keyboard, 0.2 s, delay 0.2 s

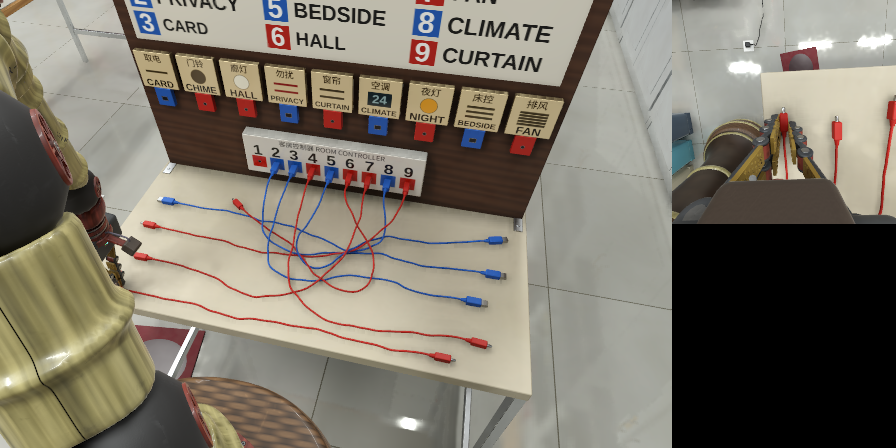R -462 798 556, -12 99 3, 24 0 97, 12. Camera 820, -1 74 67, 100 1 0

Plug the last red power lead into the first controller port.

> d4 r11 s1 e1 x12
